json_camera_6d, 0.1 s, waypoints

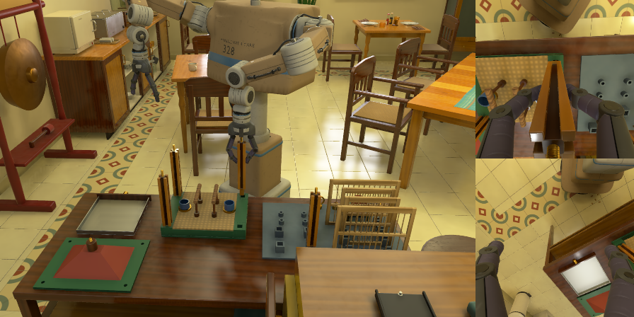R -373 -255 1616, 1 88 47, 78 29 -55, 126, tips 0 -74 146, 0 74 147. L 14 3 1410, 1 89 47, 100 2 -6, 19, tips 0 17 146, 0 -18 146. Base. Camera 854, -1 -88 -47
{"right": {"position": [-0.373, -0.255, 1.616], "rotation": [0.621, -0.375, 0.688, 0.784, 0.288, -0.550], "gripper": 0.126, "thumb": [0.000, -0.074, 0.146], "index": [0.000, 0.074, 0.147]}, "left": {"position": [0.014, 0.003, 1.410], "rotation": [0.059, -0.465, 0.883, 0.998, 0.021, -0.056], "gripper": 0.019, "thumb": [0.000, 0.017, 0.146], "index": [0.000, -0.018, 0.146]}, "base": [0.000, 0.000, 0.000]}

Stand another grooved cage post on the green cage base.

{"right": {"position": [-0.373, -0.255, 1.616], "rotation": [0.621, -0.371, 0.691, 0.784, 0.283, -0.553], "gripper": 0.126, "thumb": [0.000, -0.074, 0.146], "index": [0.000, 0.074, 0.147]}, "left": {"position": [0.015, 0.004, 1.409], "rotation": [0.067, -0.462, 0.884, 0.998, 0.022, -0.064], "gripper": 0.005, "thumb": [0.000, 0.008, 0.142], "index": [0.000, -0.002, 0.140]}, "base": [0.000, 0.000, 0.000]}
